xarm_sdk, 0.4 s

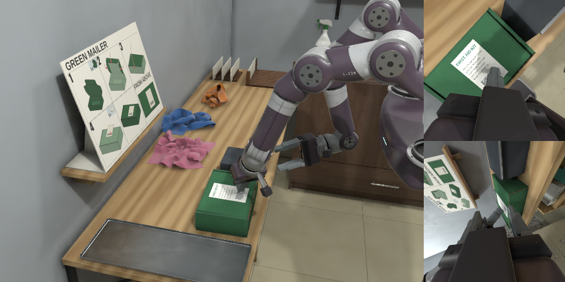R 415 -139 132, 90 36 -26, -27 -1 -96, 60. L 519 -11 90, 28 -41 -87, -83 -55 0, 0. Base. Camera 343 1039 841, 22 -85 -49, -97 -25 0
right.set_servo_cartesian([415.3, -139.1, 132.1, -105.0, 5.2, -69.3])
right.set_gripper_position(546)
left.set_servo_cartesian([518.8, -11.3, 90.4, -179.7, -29.7, -56.4])
left.set_gripper_position(0)
base.move(0.0, 0.0, 0.0)

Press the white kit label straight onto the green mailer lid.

right.set_servo_cartesian([414.9, -139.1, 132.4, -105.0, 5.2, -69.4])
left.set_servo_cartesian([512.9, -12.0, 77.6, -180.0, -29.6, -56.4])
